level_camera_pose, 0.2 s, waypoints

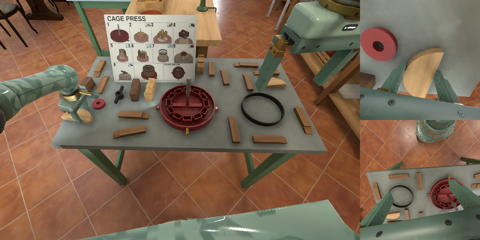R 210 207 237, 0 100 0, -99 0 -13, 110. L -425 564 433, -17 98 3, -19 0 -98, 57. Base. Camera 591, 0 82 58, 100 0 0
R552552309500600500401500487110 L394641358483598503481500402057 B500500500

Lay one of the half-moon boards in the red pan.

L394638358483598504481500402047
